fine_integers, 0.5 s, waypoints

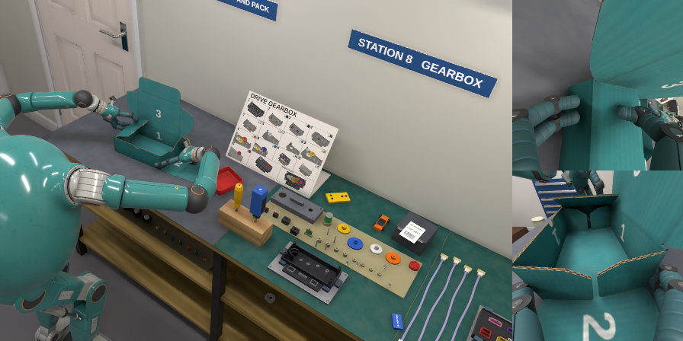R 574 -182 29, 9 90 -42, 100 -9 1, 126, tips 0 -89 136, 12 80 142, -12 79 143. L 611 34 74, 52 -58 -62, -2 -74 68, 46, tips 0 32 130, 12 -30 131, -12 -30 130. Base. Camera -694 -1099 1273, 71 29 -64, 44 -89 9
57378,-18191,2949,-16035,-14717,-10347,12610,0,-8947,13629,1152,7965,14232,-1152,7934,14314,61055,3368,7406,23207,2359,6632,4550,0,3240,13016,1151,-3010,13076,-1151,-3030,13028,0,0,0

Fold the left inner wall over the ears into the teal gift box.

57386,-18166,2931,-16004,-14729,-10327,12610,0,-9052,13625,1151,8078,14230,-1152,8041,14312,61016,3116,5982,25566,1587,7042,3658,0,2824,13000,1152,-2510,13076,-1152,-2530,13128,6,0,-2
